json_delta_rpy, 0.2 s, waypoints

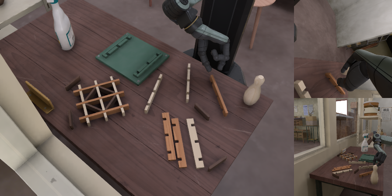R 471 152 80, 39 39 -84, -62 78 8, 10, tips 20 36 148, 21 76 150, 8 53 89, -14 48 79. Base. Camera 1151 296 777, -50 -33 -80, -52 85 -2

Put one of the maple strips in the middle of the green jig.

{"arm": {"position": {"x": 0.0, "y": 0.0, "z": 0.2}, "grip": 0.15, "thumb": {"thumb_x": -0.5, "thumb_y": -9.5, "thumb_z": 2.0}, "index": {"index_x": 0.0, "index_y": 11.0, "index_z": 1.5}, "middle": {"middle_x": -0.5, "middle_y": 0.5, "middle_z": 10.5}, "ring": {"ring_x": 0.0, "ring_y": 0.0, "ring_z": 0.1}}, "base": {"forward": -0.1, "left": 0.0, "turn_left": 0.0}}
